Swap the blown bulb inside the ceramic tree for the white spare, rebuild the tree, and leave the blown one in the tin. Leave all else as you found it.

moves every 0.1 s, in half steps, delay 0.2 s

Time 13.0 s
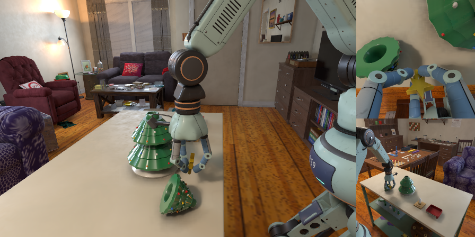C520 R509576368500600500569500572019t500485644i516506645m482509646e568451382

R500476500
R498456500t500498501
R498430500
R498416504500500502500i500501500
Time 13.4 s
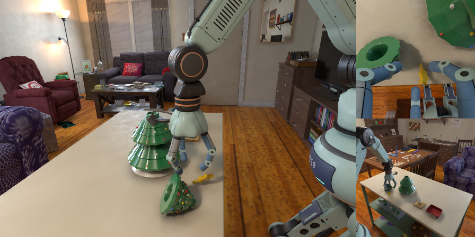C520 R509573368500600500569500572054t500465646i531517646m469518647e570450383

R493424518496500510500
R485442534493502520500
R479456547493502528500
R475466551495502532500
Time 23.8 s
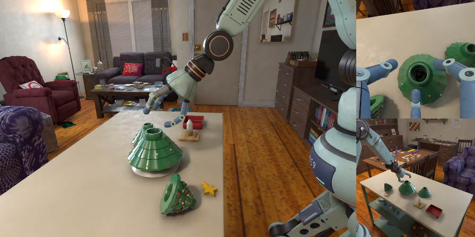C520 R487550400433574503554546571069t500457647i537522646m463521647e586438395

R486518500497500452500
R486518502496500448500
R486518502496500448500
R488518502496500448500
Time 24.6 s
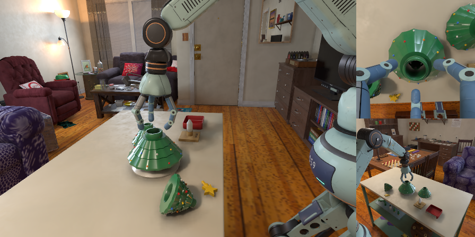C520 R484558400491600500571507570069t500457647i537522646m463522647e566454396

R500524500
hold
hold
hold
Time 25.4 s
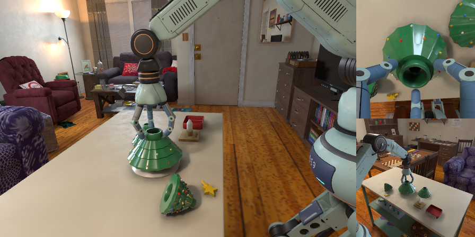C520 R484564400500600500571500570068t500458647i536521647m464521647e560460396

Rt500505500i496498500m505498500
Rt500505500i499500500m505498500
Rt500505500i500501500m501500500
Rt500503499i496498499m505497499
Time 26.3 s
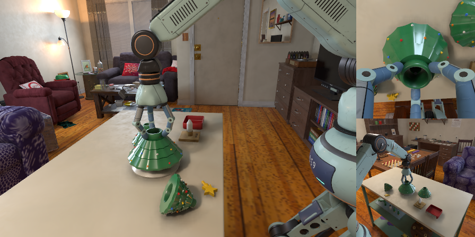C520 R484564400500600500571500570049t500468646i528517646m472516646e560460396

R500488502t500511497i489492496m512493496
R500470500t500512497i487491496m513493496
R500450500t500513496i486491494m513492495
R500424500i484490494m514491495
R498406498t500514495i483489493m515490494
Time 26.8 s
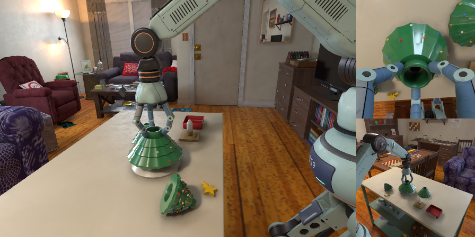C520 R484562400500600500571500570048t500469646i528516646m473516646e561459396

R498410490t500515495i482489493m516489494
R493428478t500516494i481488492m517489493
R485454452
R480482429
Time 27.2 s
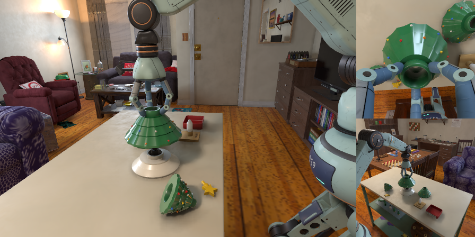C520 R484544399500600500571500570047t500469646i528516646m473516646e566453395

R477506411
R475520407
R475538407
R477548413
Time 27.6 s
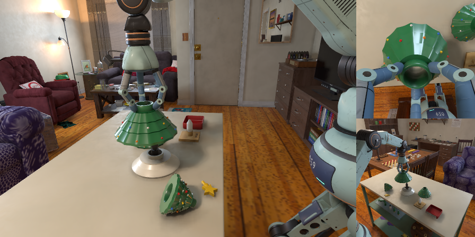C520 R480539385500600500571500570047t500469646i528516646m473516646e564455390

R478558421
R480564423
R482568429i481487491m518488492
R484570436
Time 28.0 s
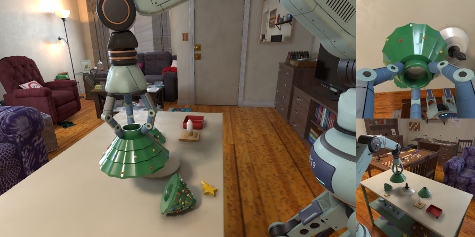C520 R475550366500600500571500570047t500469646i528516646m473516646e557464381

R489568454
R493564472
R498546490
R500528498
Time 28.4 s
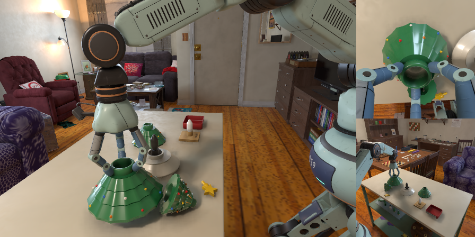C520 R471567352501600500571499570047t500469646i528516646m473516646e550478373

hold
R500500500
hold
hold
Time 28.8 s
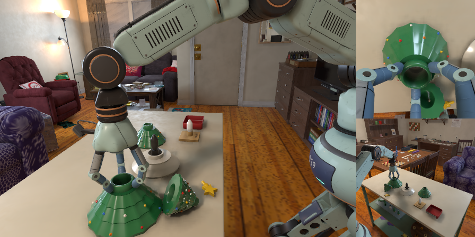C520 R471573351500600500571500570047t500469646i528516646m473516646e549480372

R502502500t500508498i490493497m509494497
R500500500t500501500i499500500m501500500
R500498500t500498500i502501500m498501500
R500494500t500496500i503502500m497502500
R500476502t500493500i505503500m494503500
R502456504500502502500t500494500i505503500
R509454520496504508500i503502500
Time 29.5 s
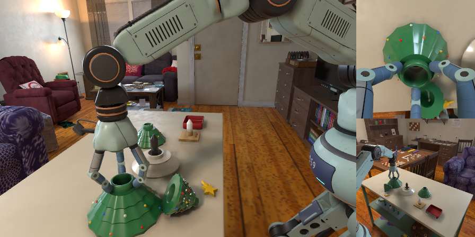C520 R471572351500600500571500570054t500465646i531517646m470518646e549479372

R515460538492506514500
R522472557491510522500
R526484571489512528500
R530488575491512532500
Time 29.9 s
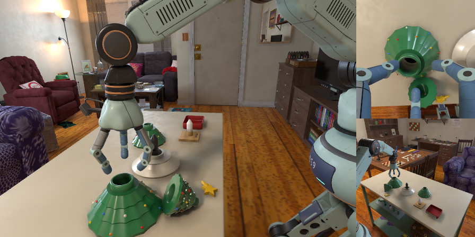C520 R473562358489599495574511566063t500460647i534520646m466520646e557464379

R530490575495514532500
R530492573497514534500
R530492571499514534500
R530490573501514534500
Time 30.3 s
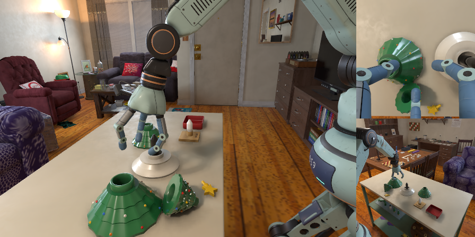C520 R478560373468594493575530558063t500460647i534520646m466520646e567452386

R528492573501514536500
R528492571501514534500
R526492567503512530500
R520494557503510524500
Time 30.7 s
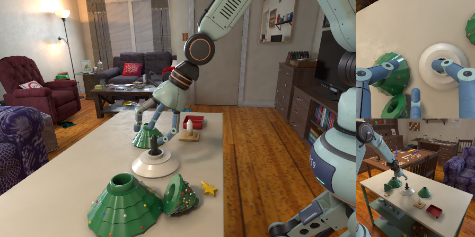C520 R484558389443582498570550550063t500460647i534520646m466520646e578443392

R513496540502508514500
R505498520502504506500
hold
hold
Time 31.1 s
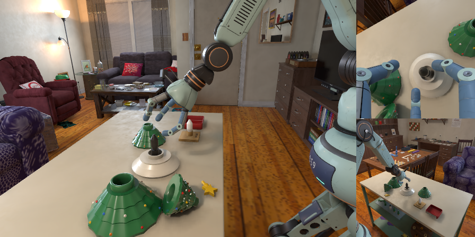C520 R488556400431573503565559547063t500460647i534520646m466520646e582441395

hold
R498500500500500496500t500512500i490494500m510494500
R496502500500500490500
R492506502499500480500t500502500i497498500m503498500
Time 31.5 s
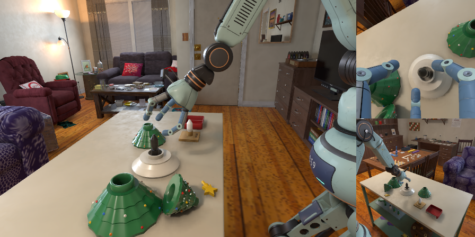C520 R488556400432573503566559547063t500460647i534520646m466520646e582441395

R490508502497500468500t500507498i490494497m510494497
R490506502497500462500t500504499i496498499m504498499
R490506502497500460500t500511497i489494496m511494496
R490506502497500458500t500498501i502501501m498501501
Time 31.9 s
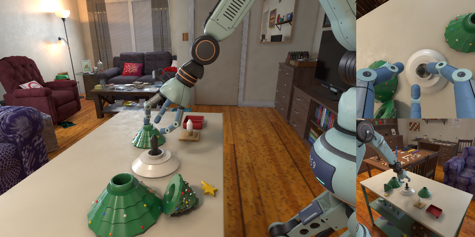C520 R486558400449586502577544546036t500473645i522513645m478513645e579443395

R490508502499500458500t500497501i503502502
R490508502499500460500t500496502m495503503
R490508500499502462500
R492508500499502466500
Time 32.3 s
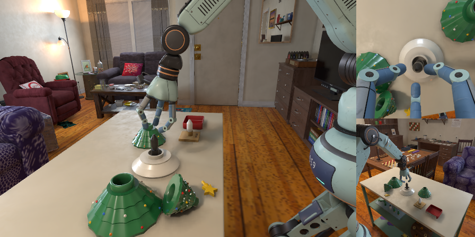C520 R485560400474597501586523546037t500472646i523513646m477513646e573447396

R492512500499500472500
R494528500499500482500i501500500
R498544500500500490500
R500548500
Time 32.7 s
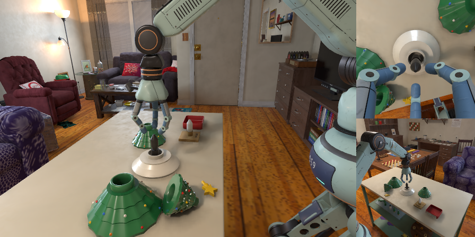C520 R484562400497600500589503545039t500472647i524514646m476514647e563457396

R500544500
R502526500
hold
hold
